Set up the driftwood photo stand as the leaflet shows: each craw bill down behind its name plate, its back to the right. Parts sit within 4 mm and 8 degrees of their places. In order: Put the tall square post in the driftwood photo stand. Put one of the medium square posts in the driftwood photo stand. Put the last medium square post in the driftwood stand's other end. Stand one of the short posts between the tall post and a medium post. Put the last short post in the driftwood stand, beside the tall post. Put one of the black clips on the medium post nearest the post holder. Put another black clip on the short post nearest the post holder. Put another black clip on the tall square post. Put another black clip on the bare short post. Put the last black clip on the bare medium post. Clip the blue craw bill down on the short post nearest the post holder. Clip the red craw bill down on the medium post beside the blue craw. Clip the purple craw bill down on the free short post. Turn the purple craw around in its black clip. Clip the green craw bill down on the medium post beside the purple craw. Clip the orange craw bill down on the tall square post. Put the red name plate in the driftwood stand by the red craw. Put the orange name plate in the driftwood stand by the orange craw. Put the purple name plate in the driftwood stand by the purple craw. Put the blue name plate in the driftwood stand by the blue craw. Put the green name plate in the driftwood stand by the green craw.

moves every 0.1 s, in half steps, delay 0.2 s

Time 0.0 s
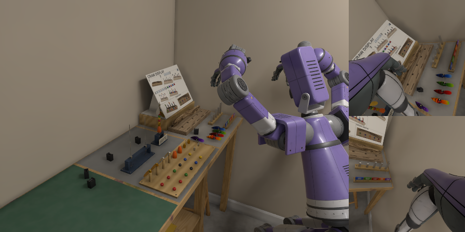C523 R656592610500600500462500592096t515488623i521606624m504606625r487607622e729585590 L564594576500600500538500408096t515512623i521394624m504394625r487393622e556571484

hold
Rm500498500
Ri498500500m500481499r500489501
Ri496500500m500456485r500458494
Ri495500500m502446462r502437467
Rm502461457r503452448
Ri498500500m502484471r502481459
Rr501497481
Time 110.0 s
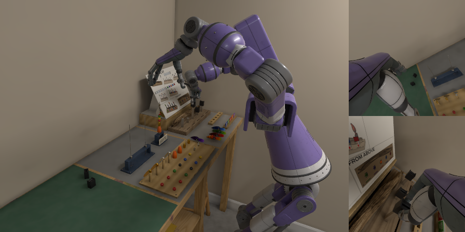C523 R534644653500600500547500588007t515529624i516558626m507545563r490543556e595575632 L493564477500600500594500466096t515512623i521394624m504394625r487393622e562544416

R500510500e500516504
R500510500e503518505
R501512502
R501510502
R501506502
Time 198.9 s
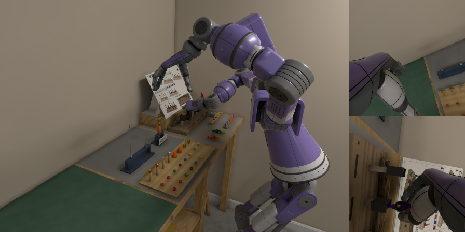C523 R524649632483553583402492485022t514527625i524564626m506564626r490543555e609594641 L498564464500600500598500478096t515512623i521394624m504394625r487393622e574543412

Rt500493500i500509500m500508500r500499505
Rr500499505
Rt501497500r500499505
Rr500499505
Rr500499505
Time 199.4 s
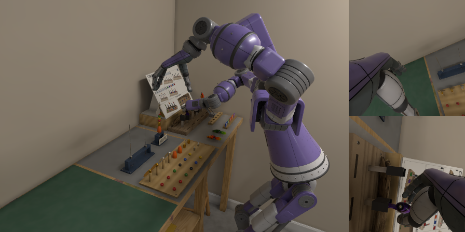C523 R524649632483553583402492485038t514520625i524573626m506573626r490541561e609594641 L498564464500600500598500478096t515512623i521394624m504394625r487393622e574543412

R500500496
R502492485
R506482471500498500500
R509472464495492499500
R511468468487486494500
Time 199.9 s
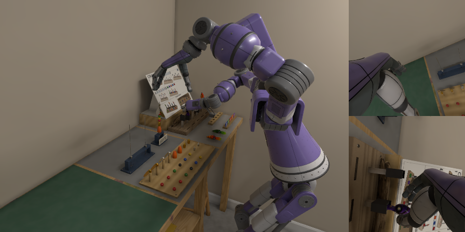C523 R525648630483553583402492484038t515520625i524573626m506573626r490540566e608594641 L498564464500600500598500478096t515512623i521394624m504394625r487393622e574543412

R512466488475474489500
R511466510467466484500
R511466522463462485500
R506468526461460486500
R504472530462462487500
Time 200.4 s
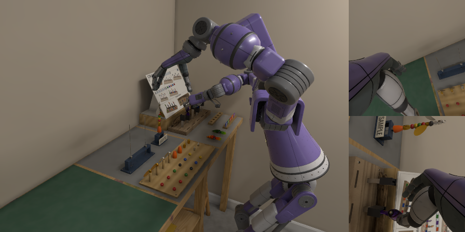C523 R527639626472572563407497463038t515520625i524573626m506573626r490540566e628594641 L498564464500600500598500478096t515512623i521394624m504394625r487393622e574543412

R503472533465464488500
R504476535464464486500
R502478534464462486500
R500482535461460486500
R499488538460458484500
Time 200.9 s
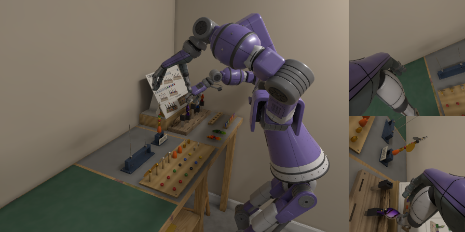C523 R528634633466589531421491439038t515520625i524573626m506573626r490540566e636595639 L498564464500600500598500478096t515512623i521394624m504394625r487393622e574543412

R497498534460458484500
R493514527461458486500
R490530518462462487500
R489542504467466487500
R489550493476476491500
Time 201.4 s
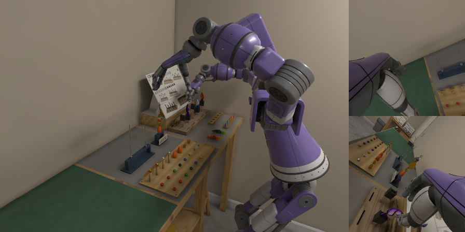C523 R528635639477596482448473419038t515520625i524573626m506573626r490540566e615590642 L498564464500600500598500478096t515512623i521394624m504394625r487393622e574543412

R489554486488488495500
R492550486
R496538489
R496524493
R498512497
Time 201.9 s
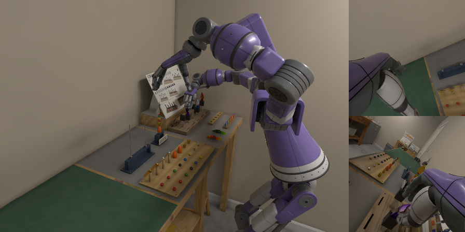C523 R525647636484594469457465417038t515520625i524573626m506573626r490540566e603594641 L498564464500600500598500478096t515512623i521394624m504394625r487393622e574543412

hold
hold
hold
Rt500507500i500494500m500494500
hold
Rt500507500i500494500m500494500
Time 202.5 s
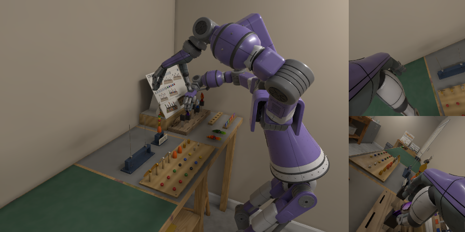C523 R525649636484594470456466417035t515521625i524572626m506572626r490540566e603594641 L498564464500600500598500478096t515512623i521394624m504394625r487393622e574543412

Rt500506500i500494500m500494500
Rt500506500i500494500m500494500
Rt500506499i500494499m500494499
Rt500500499i500494500m500499499
Ri500495500
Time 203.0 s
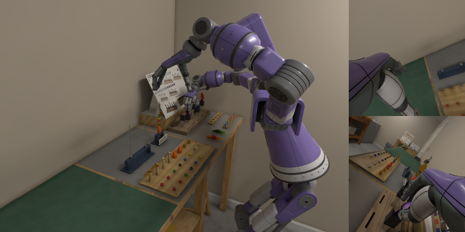C523 R525649636484594470456466417018t515530625i524562625m506564627r490540566e603594641 L498564464500600500598500478096t515512623i521394624m504394625r487393622e574543412

Ri500495500
Ri500494500
Ri500495500
Rt500502500i500499500
Rt500507499i499499499m500496499r500500499
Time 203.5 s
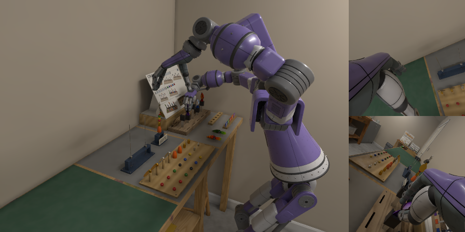C523 R525649636484594470456466417016t515528624i524554626m506564626r490540566e603594641 L498564464500600500598500478096t515512623i521394624m504394625r487393622e574543412

Rt500506499r500500497
Rt500506499i500498499m500495499
Rt500506498i500498499m500495498r500500497
Rt500508498i500498499m500494498r500500497
Rt500508498r500500497
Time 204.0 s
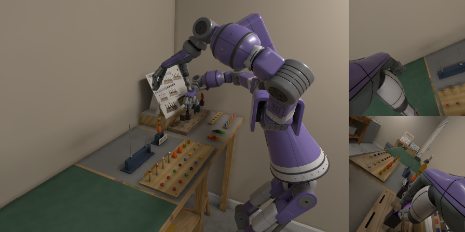C523 R525649636484594470456466417013t516530624i523552625m506564626r490540563e603594641 L498564464500600500598500478096t515512623i521394624m504394625r487393622e574543412

R500496500t500508498r500500497
R500490500t500508498r500501497
R500480500i499498500m500493497
R500472500t500509498r500501498
R500470500
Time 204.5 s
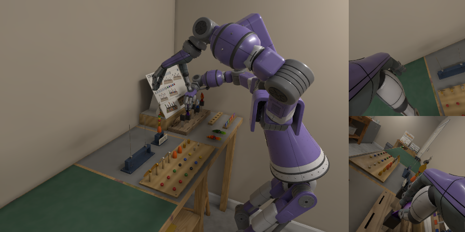C523 R525647636484594470456466417011t516531624i523551625m506563626r490541558e603594641 L498564464500600500598500478096t515512623i521394624m504394625r487393622e574543412

R500478500r500501499
R500488500t500510497m499493497r499501499
hold
R500498500m499492497r500501499
Ri500498499m500492497
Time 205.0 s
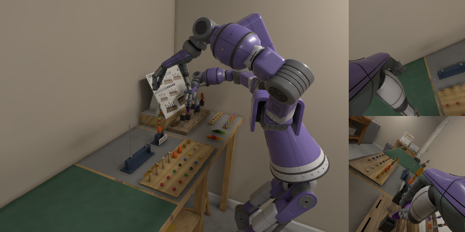C523 R525642636484594470456466417010t516532624i523551625m506563625r489543556e604593641 L498564464500600500598500478096t515512623i521394624m504394625r487393622e574543412

Rt499510497
R499496498500504500500
R499490498500512500500m500491497
R500484500501524497500
R503486501501536497500
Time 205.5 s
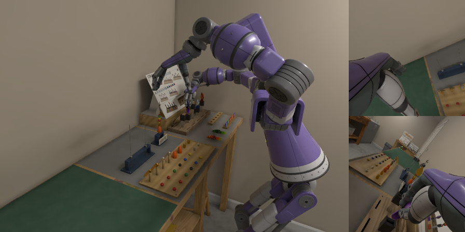C523 R525641636483594470453466418010t516532624i523550624m506563626r490543555e606592641 L498564464500600500598500478096t515512623i521394624m504394625r487393622e574543412

R503488498499546498500
R503488498499556498500
R503488498501560497500
R501488497501562497500
R501488497501562497500
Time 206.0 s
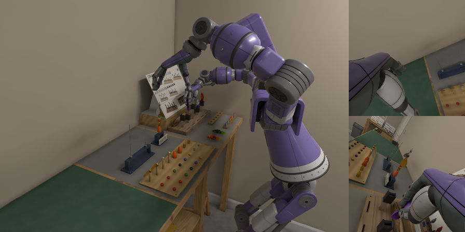C523 R525638636476595478426468441010t516532624i523550624m507563626r490543555e620592642 L498564464500600500598500478096t515512623i521394624m504394625r487393622e574543412

R501488497501564497500
R501486497501564497500i500501500
R500486496499558498500
R498488497499558498500
R496488498501560497500
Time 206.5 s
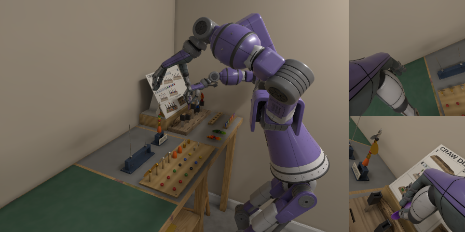C523 R525635635471596495405471489010t516532624i523550624m507564626r490543555e635593639 L498564464500600500598500478096t515512623i521394624m504394625r487393622e574543412

R496486500501564497500
R496486500501564497500
R494488501501564497500
R494496501501564497500
R493504500501566497500m499490496
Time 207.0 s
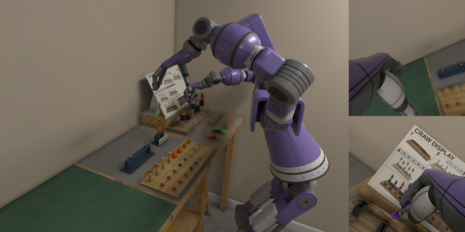C523 R525632635475596510412473539010t516532624i523551624m507564626r490543555e633593640 L498564464500600500598500478096t515512623i521394624m504394625r487393622e574543412

R493510500501564497500
R495512499502564496500e404490503
R496514500501564495500
R496512500501564495500
R497516499500564496500
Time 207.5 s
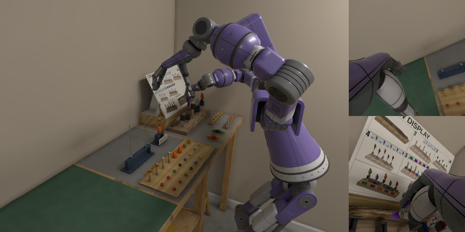C523 R524633636486596522447474581010t516532624i523551624m506563626r490543555e613592642 L498564464500600500598500478096t515512623i521394624m504394625r487393622e574543412

R497516499500564496500
R496514500499560494500e417486475
R495514499499560494500e418452467
R496512500501560495500e424434462
R498510501502562496500e428442457
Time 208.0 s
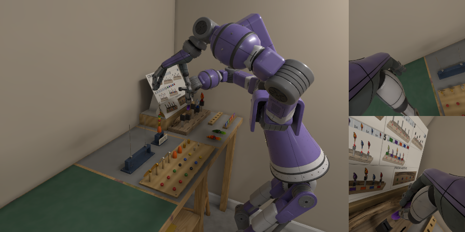C523 R523637636503597524497476597010t516532624i523551624m506563626r490543555e590590637 L498564464500600500598500478096t515512623i521394624m504394625r487393622e574543412

R497510502501564497500e430456453
R497512502501562497500e438472455
R497510502501552497500e449482461
R498510501501544497500e459492466
R500512500499532498500e472500477
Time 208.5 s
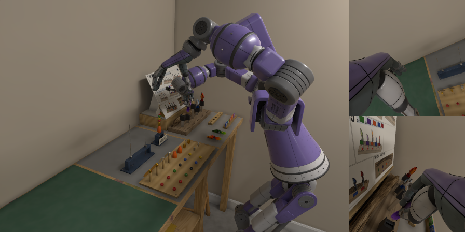C523 R523640636518596520548474584010t516532624i523551624m506563626r490543555e572577626 L498564464500600500598500478096t515512623i521394624m504394625r487393622e574543412

R500514500499520498500
R500512500500508500500
Rt498510497m500489495
R500500500500500500500
hold
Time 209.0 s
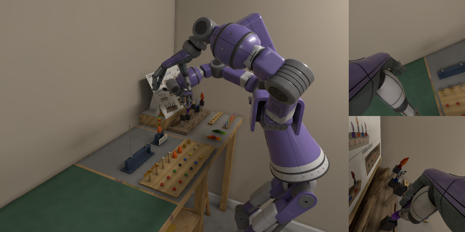C523 R523643636523596516564473572010t516532624i523551624m506563626r490543555e565578621 L498564464500600500598500478096t515512623i521394624m504394625r487393622e574543412

hold
R500500500499498498500
R497502499498492492500
R495504499496486486500
R496508500497488488500
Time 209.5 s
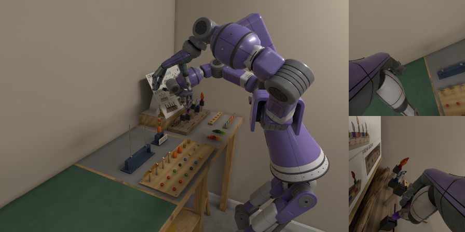C523 R523643636524596515563473573010t515532624i523551624m507563625r490543555e565578621 L498564464500600500598500478096t515512623i521394624m504394625r487393622e574543412

R498510501
R500510500
R500510500
R501512502498500501500
R502512503497500502500
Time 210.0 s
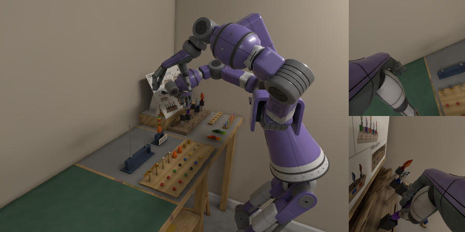C523 R523645636529594515556470577010t515532624i523551624m507563625r490543555e563579619 L498564464500600500598500478096t515512623i521394624m504394625r487393622e574543412

R503510505493500504500
R503510505493500504500
R503510505491500505500
R503510505493500504500
R500506504495500503500
